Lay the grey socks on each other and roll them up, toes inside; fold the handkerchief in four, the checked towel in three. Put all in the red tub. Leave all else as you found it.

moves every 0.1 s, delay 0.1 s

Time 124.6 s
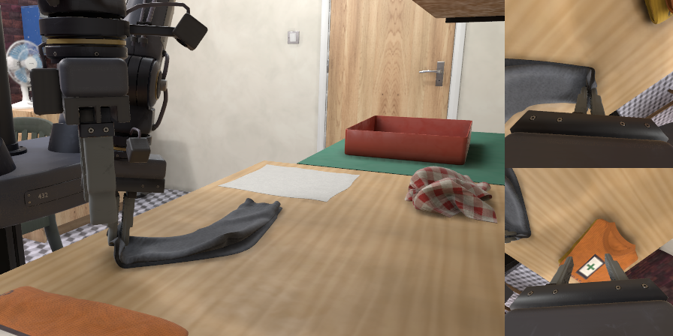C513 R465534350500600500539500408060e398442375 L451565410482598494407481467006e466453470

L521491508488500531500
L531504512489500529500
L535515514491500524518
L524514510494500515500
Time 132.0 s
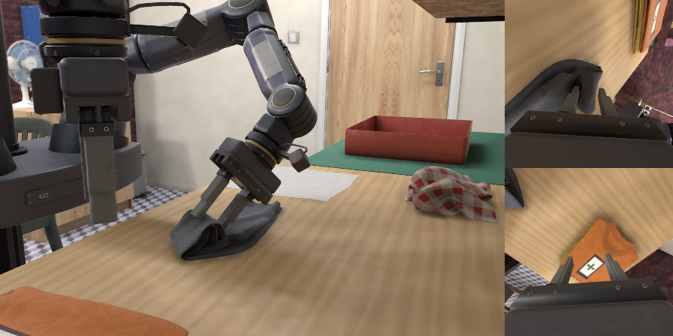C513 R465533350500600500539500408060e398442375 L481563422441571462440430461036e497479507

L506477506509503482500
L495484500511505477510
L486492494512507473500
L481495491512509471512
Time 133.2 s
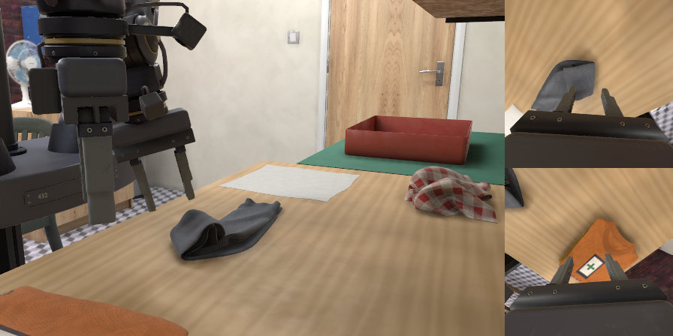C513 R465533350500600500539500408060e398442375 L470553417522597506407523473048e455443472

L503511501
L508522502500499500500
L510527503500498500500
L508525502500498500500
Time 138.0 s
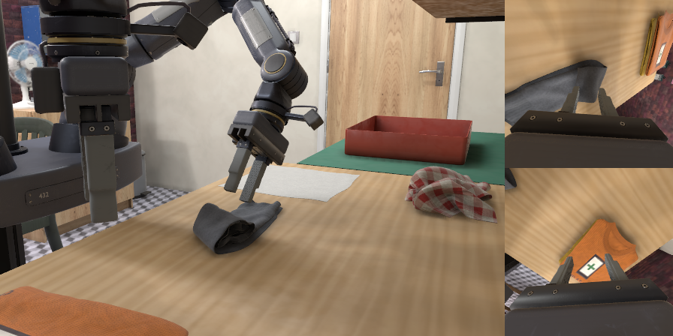C513 R465533350500600500539500408060e398442375 L493555435468585457445447436036e489461520

L483495484522511475514
L482497483523511475500
L482496483524511475500
L482496482525512476500
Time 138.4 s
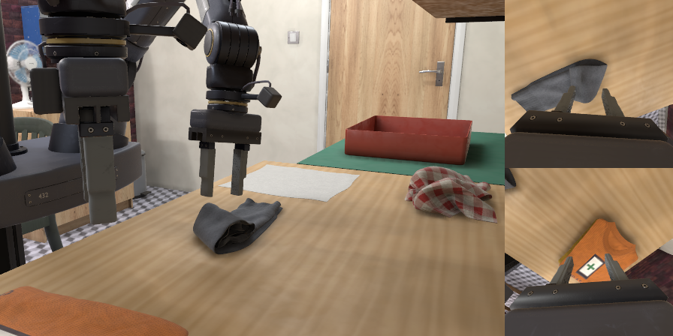C513 R465533350500600500539500408060e398442375 L486553428498599489424491436050e474445496

L484496484524511479500e462503441
L489497490515507486500e477506464
Le491503485
hold
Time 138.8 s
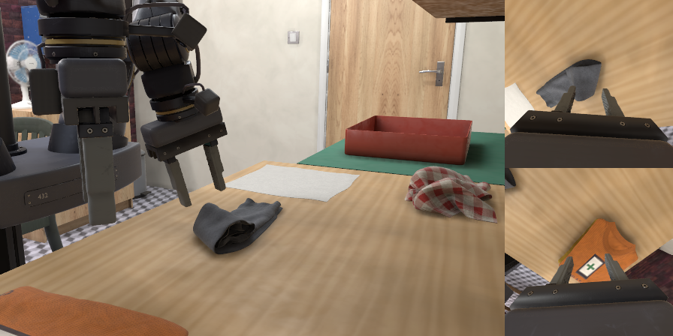C513 R465534350500600500539500408060e398442375 L481552422524596514419528449050e458444473

hold
hold
hold
L502511503500502500500
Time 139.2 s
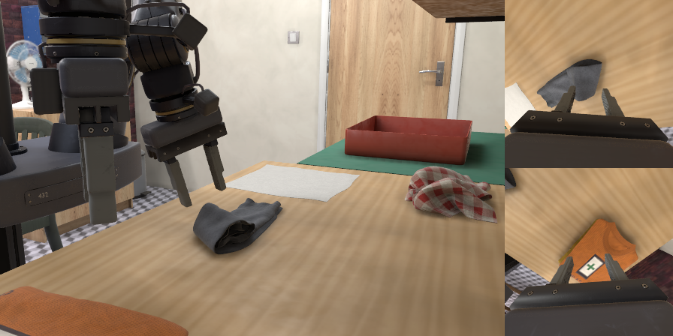C513 R465534350500600500539500408060e398442375 L481552422524596514419528448050e457444473

L505523504500503500500
L506528505500503500500
L505526504500503500500
L503524504
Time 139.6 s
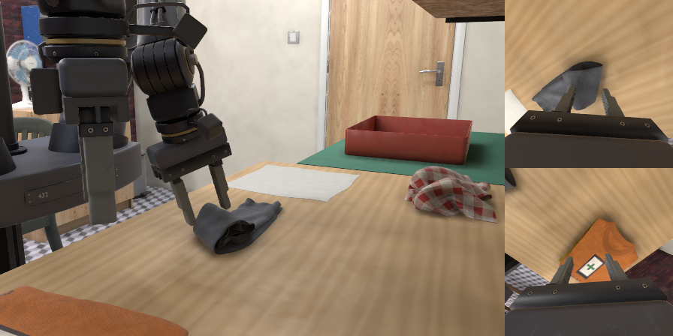C513 R465534350500600500539500408060e398442375 L483561423524596514417528452050e459447470

L503521503500501500472
L503513503
L504504503499500500460
L503500503499500500460
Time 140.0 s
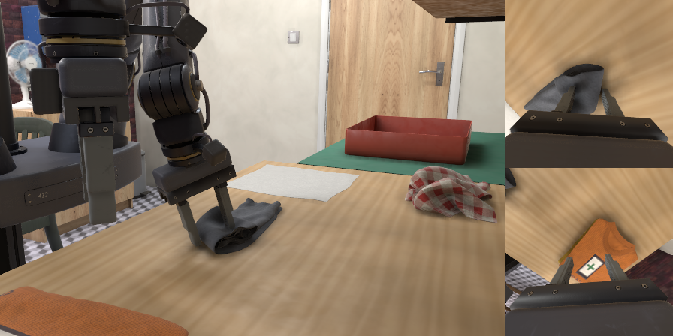C513 R465533350500600500539500408060e398442375 L485568424524596514416528453043e461452466

L502499503500500500490
L502500503500500500490
L502500502500500500494
L501500502500500500494
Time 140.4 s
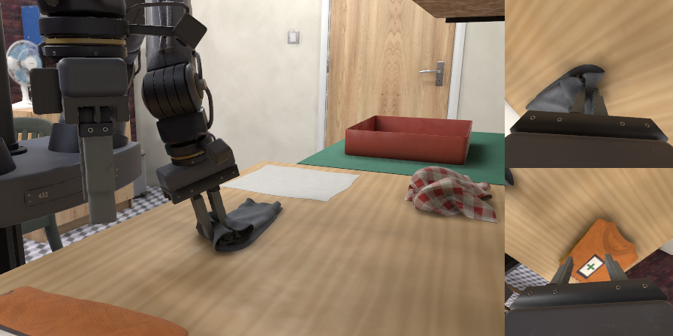C513 R465533350500600500539500408060e398442375 L486568425524596513416527453013e462451467

L500500502500500500494
L500500502500500500490
L500500501500500500493
L499500501500500500495
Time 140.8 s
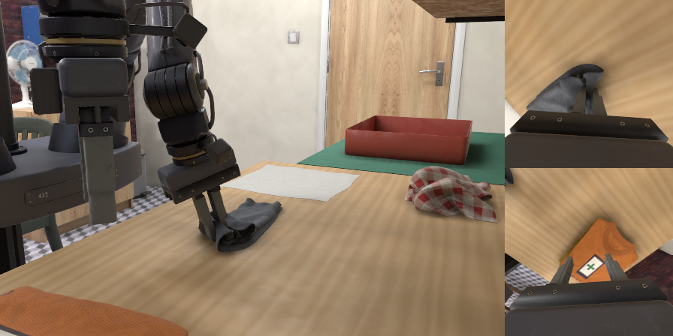C513 R465533350500600500539500408060e398442375 L486568425524596513416528453010e462451467

L499500501500500500495
L499500501500500500495
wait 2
L501491504493496510500
L502481507487493519500
L504475509484491523500
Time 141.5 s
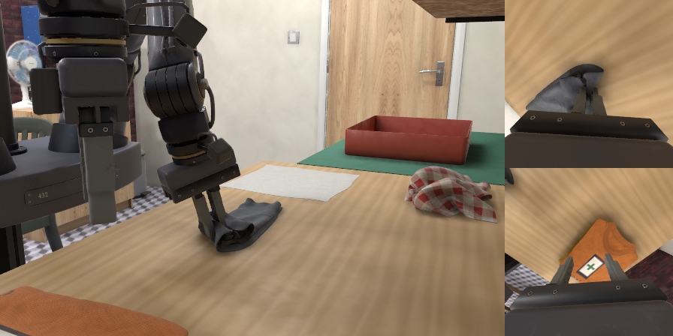C513 R465534350500600500539500408060e398442375 L486567425520597512416523451009e464451470

L503476509484491523500
L504480509483490522500
L505484511482489520500
L504489513482487518500
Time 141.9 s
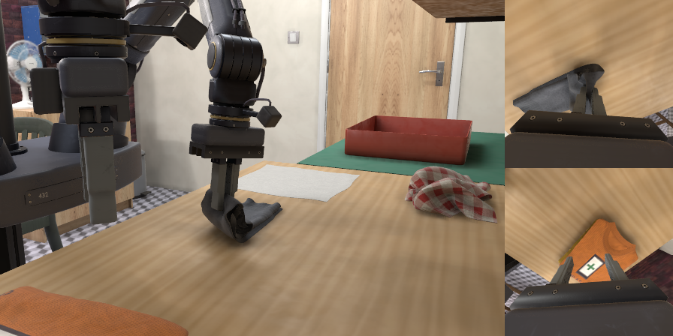C513 R465533350500600500539500408060e398442375 L488558429487599489422483439009e478450494

L505492516482485518500
L507498519482484517500
L508506523482483515500
L510516529482481512500
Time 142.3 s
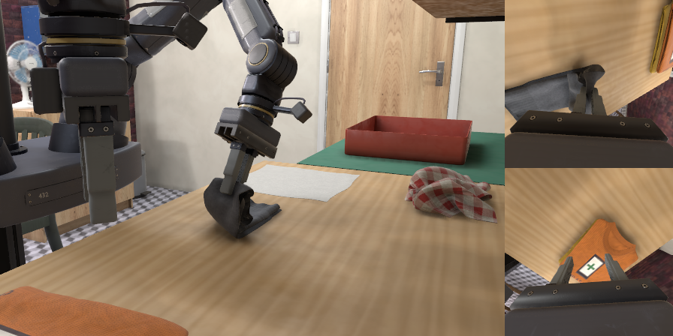C513 R465533350500600500539500408060e398442375 L490555435468586461444450434009e486456516

L511521531484480510527
L508515521490487506500
hold
hold
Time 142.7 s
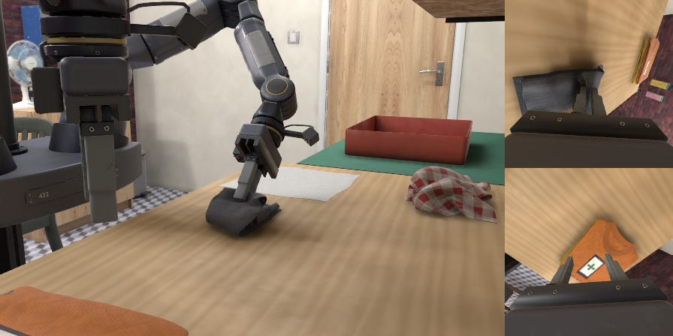C513 R465533351500600500539500408060e398442375 L495561446470571436469429436015e490468538

hold
L499500501
L500498503501500500500
L503487509506500498500
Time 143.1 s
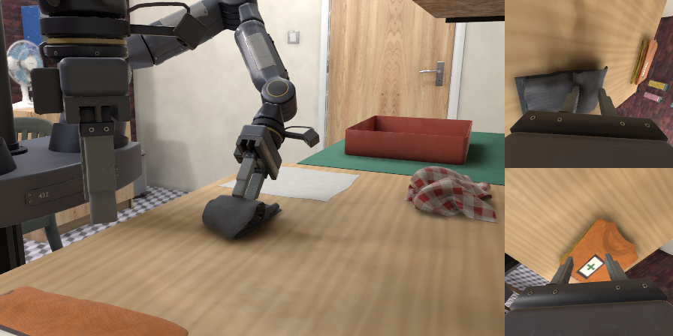C513 R465533350500600500539500408060e398442375 L495562446470571436469429437036e490469538

L505477514512500494500
L500476507519502489500e475450469
L494481495524504485513e474451451
L490488484527505483500e477461440
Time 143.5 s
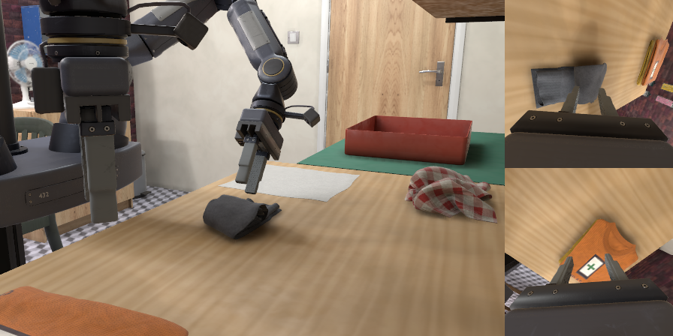C513 R465533351500600500539500408060e398442375 L496555449475582448463443427036e483455532

L488494479528506482516e480474435
L487498477529507482500
L486498477530507482500
L486496476531507482500
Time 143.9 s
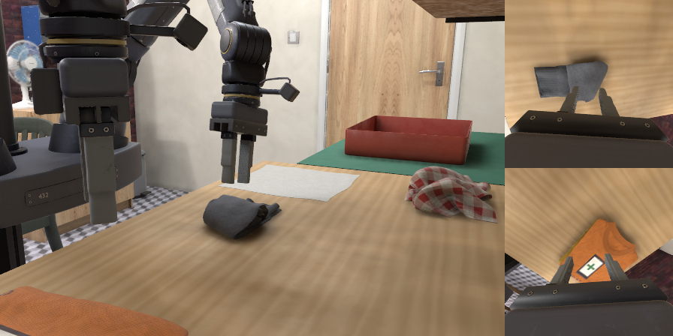C513 R465534350500600500539500408060e398442375 L492552442496599486447486417046e474443506

L486496476530507483500
L490497484520505489500
hold
L499499502501500499500
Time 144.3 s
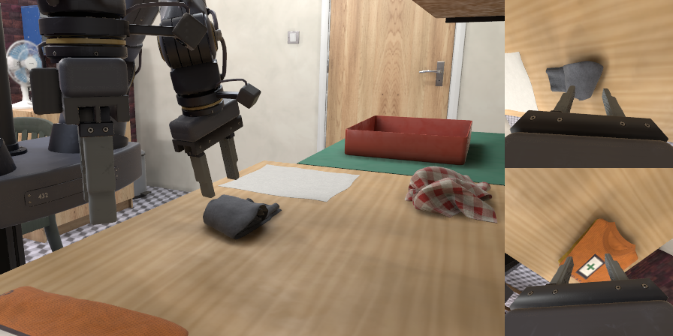C513 R465534350500600500539500408060e398442375 L487551432519595523441530425052e463444478

hold
hold
hold
hold
